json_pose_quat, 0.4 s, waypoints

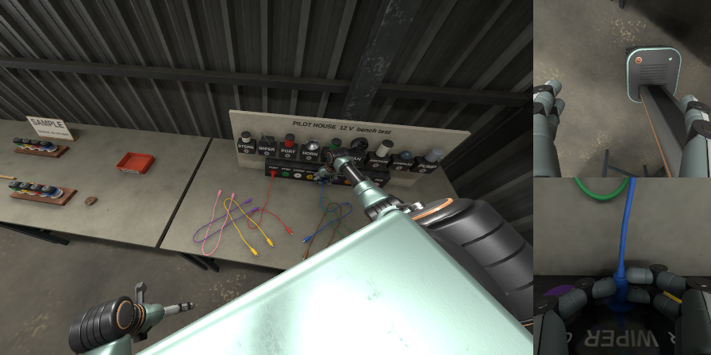R 474 -532 34, 12 -8 -99, 52 86 0, 7, tips 0 -14 129, 12 11 129, -12 10 131. L 232 247 132, 0 -1 -100, -9 -100 1, 126, tips 0 75 145, 12 -74 147, -12 -74 147. Base. Head -26 53. Camera 118 -34 798, 54 -26 -80, -44 -90 0
{"right": {"position": [0.474, -0.532, 0.034], "rotation": [0.070, 0.267, 0.961, -0.020], "gripper": 0.007, "thumb": [0.000, -0.014, 0.129], "index": [0.012, 0.011, 0.129], "middle": [-0.012, 0.010, 0.131]}, "left": {"position": [0.232, 0.247, 0.132], "rotation": [0.006, 0.999, -0.044, -0.002], "gripper": 0.126, "thumb": [0.000, 0.075, 0.145], "index": [0.012, -0.074, 0.147], "middle": [-0.012, -0.074, 0.147]}, "base": [0.000, 0.000, 0.000], "head": [-0.451, 0.931]}

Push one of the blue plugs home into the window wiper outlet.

{"right": {"position": [0.475, -0.531, 0.034], "rotation": [0.071, 0.267, 0.961, -0.020], "gripper": 0.011, "thumb": [0.000, -0.016, 0.129], "index": [0.012, 0.013, 0.130], "middle": [-0.012, 0.012, 0.131]}, "base": [-0.001, 0.000, 0.000]}
